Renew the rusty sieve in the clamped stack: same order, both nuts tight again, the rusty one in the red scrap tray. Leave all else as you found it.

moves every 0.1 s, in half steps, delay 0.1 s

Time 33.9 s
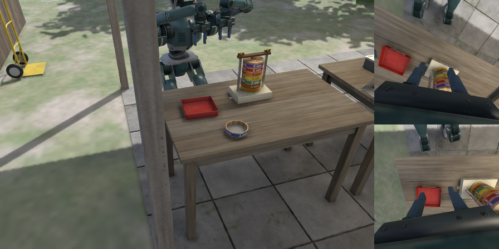C536 R521668691500600500589500545056e449633692 L561668711500600500589500545057e603633770

B523539485
B523539485
B523539485
B523538485
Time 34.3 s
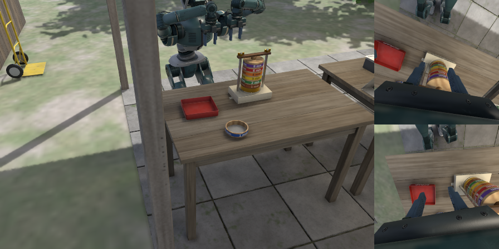C536 R537668688500600500591500541056e464633693 L577668706500600500591500541057e622633763

B522538486
B521537486
B521536486
B521535486
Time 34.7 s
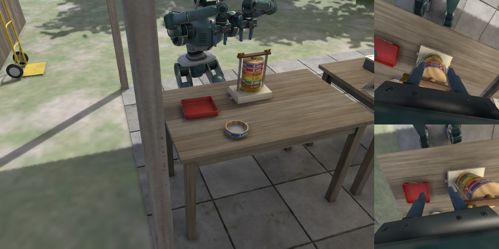C536 R549668685500600500593500537056e475633693 L590668702500600500593500538057e635633758

B520534487
B519532488
B518531488
B518530489
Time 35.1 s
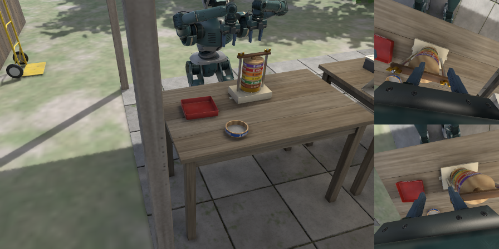C536 R563668681500600500594500533056e492633692 L605668696500600500594500533057e654633749

B517528489
B515526490
B514524491
B513522492
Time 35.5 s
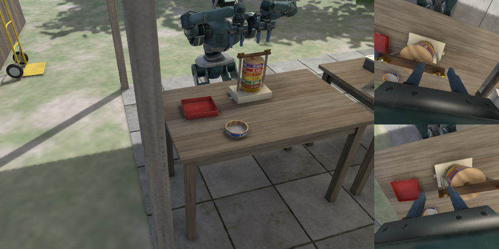C536 R573668678500600500595500530056e502633691 L615668691500600500595500531057e666633743

B512520492
B511519493
B509517494
B508514494
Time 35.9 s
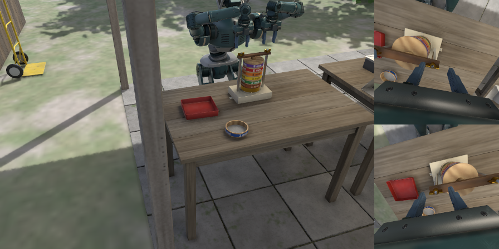C536 R581668676500600500596500528056e509633690 L623668688500600500596500528057e675633739

B507511495
B506509496
B504507498
B502505499
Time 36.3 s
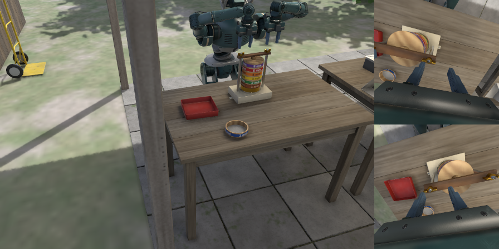C536 R584668674500600500596500527056e513633689 L626668686500600500596500527057e679633736

hold
hold
R494502500 L500504494
R473512505 L505528474
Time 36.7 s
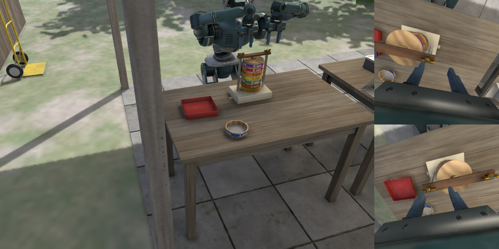C536 R584668674500600500596500527056e514633689 L627668686500600500596500527057e680633736

R449524507 L510550457
R437528509 L519550471
R438528508 L525538499
R451530503 L528520523
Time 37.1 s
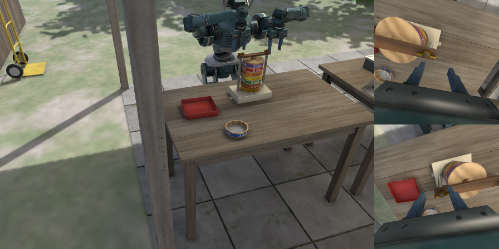C536 R572674676500600500596500527056e500638690 L631678681500600500596500527057e682639734

R466530493 L521508536
R472520477 L507502539
R479508464e487506502 L493500540
R493502461 L480498539
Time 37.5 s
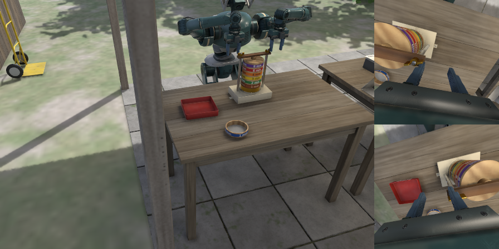C536 R565679671500600500596500527056e495641691 L633680689500600500596500527057e687639739

R509498462 L470498532
R520500461 L461500513e481486491
R529500467 L456500491e470486480
R538500486 L465500473e468494473
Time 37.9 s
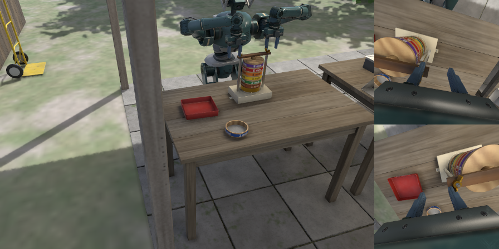C536 R569678664499600500596501527056e500641689 L625679692500600500596500527056e684637737

R543500507 L482500461e472500474
R533500526 L499502458e480502481
R520502538 L510502457
R506500544 L524500465
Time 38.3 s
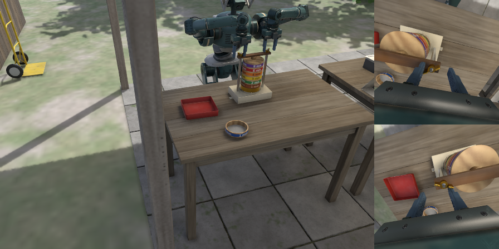C536 R575679668499600499596501527056e505640688 L623679683500600500596500527057e679637733

R491500544501500499500 L537500478
R476498538 L544500497
R464498524 L541500514
R458500504e461500515 L529500530
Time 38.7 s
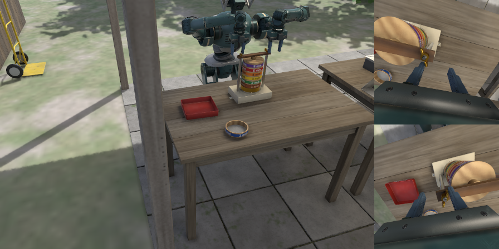C536 R571678676500600500596500527056e499640690 L632679682500600500596500527057e683639735

R459500486e466504512 L510498542
R471500470 L496498545
R487500458 L486498541
R504500455 L471500531
